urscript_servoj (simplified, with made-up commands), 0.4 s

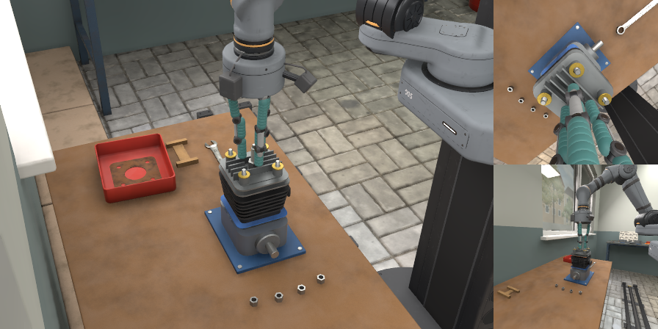R joints 46 -67 26 100 -17 64 3, 509 19 196, -1 0 -100, 1 -100 0, 26. Torso joints 776. Base. Camera 863 844 852, -30 -74 -61, -92 38 0
servoj([0.8071, -1.1756, 0.4491, 1.7380, -0.3034, 1.1242, 0.0564])
rq_move(203)
set_torso([0.776])
set_base([0.000, 0.000, 0.0000])

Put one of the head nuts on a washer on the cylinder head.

servoj([0.7771, -1.1452, 0.4033, 1.7001, -0.3368, 1.2260, 0.0231])
